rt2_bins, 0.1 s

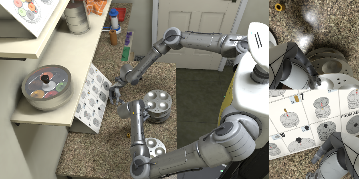R 741 -58 941, -26 65 -71, 87 -17 -47, 12, tips 15 30 134, 16 71 136, 7 47 80, -11 43 71. L 510 -69 986, -36 -90 -24, 6 -28 96, 0, tips 17 -42 134, 18 -54 135, 7 -49 68, -11 -46 60. Base. Camera 221 687 2141, 28 -57 -77, -92 -40 -4

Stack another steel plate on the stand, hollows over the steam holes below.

0 128 128 128 128 128 128 224 128 128 128 128 128 128 128 128 128 128 128 128 128 128 123 128 128 128 255 128 128 128 128 128 128 128 128 128 128 128 128 128 128 128
